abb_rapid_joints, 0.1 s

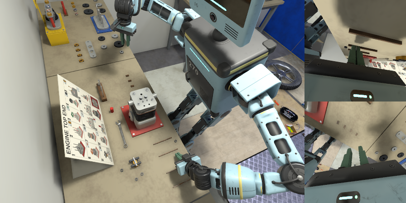R joints 118 66 -78 116 -76 107 8, 397 -328 282, 0 1 -100, 71 -71 -1, 21. L joints 75 82 -89 114 -54 47 -87, 336 292 28, -1 -73 -69, 100 0 0, 1. Torso joints 468. Base. Camera 653 502 920, -30 -51 -81, -91 40 8
T_ROB_R: MoveAbsJ [118.3,65.9,-77.6,116.4,-76.0,107.1,8.1], vmax, fine, tool0;
T_ROB_R: g_MoveTo 21.0;
T_ROB_L: MoveAbsJ [75.2,82.5,-88.9,114.1,-54.0,46.7,-87.4], vmax, fine, tool0;
T_ROB_L: g_MoveTo 1.3;
Set_torso [468.5];
Set_base [0.0,0.0,0.0];

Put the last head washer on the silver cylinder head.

T_ROB_L: MoveAbsJ [75.2,82.5,-88.7,113.4,-53.5,47.3,-87.9], vmax, fine, tool0;
T_ROB_L: g_MoveTo 0.0;
